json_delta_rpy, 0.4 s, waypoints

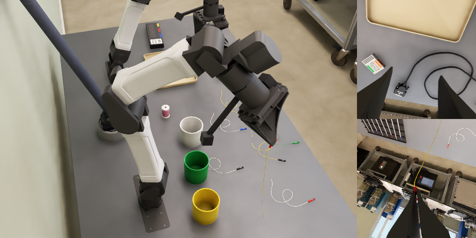R 306 -450 356, 62 -32 -71, -13 86 -50, 4. L 398 293 124, 3 -2 -100, -1 100 -2, 75. Camera -31 -917 977, 19 67 -72, 96 -27 0

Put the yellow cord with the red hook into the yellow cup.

{"right": {"position": {"x": -108.4, "y": 73.4, "z": 53.3}, "rotation": {"roll": 1.3, "pitch": -18.7, "yaw": -0.7}, "grip": 0.00}}
